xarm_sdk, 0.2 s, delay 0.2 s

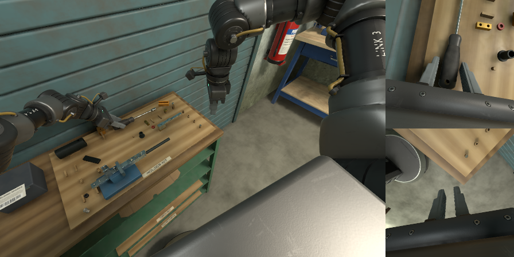R 472 -298 192, 0 0 -100, 91 -42 0, 17. L 729 46 34, 11 -55 -82, -98 -19 -1, 41. Base. Head -27 50. Camera 119 -35 594, 57 -29 -77, -45 -89 0
right.set_servo_cartesian([472.1, -297.9, 192.0, -180.0, 0.0, 65.2])
right.set_gripper_position(131)
left.set_servo_cartesian([728.6, 46.3, 33.9, -179.6, -34.4, -79.0])
left.set_gripper_position(318)
base.move(0.0, 0.0, 0.0)
head.move(-26.8, 49.9)

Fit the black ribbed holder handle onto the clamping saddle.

right.set_servo_cartesian([472.1, -297.8, 192.0, -180.0, 0.0, 65.2])
right.set_gripper_position(126)
left.set_servo_cartesian([704.0, 68.4, 76.0, -179.5, -34.4, -79.0])
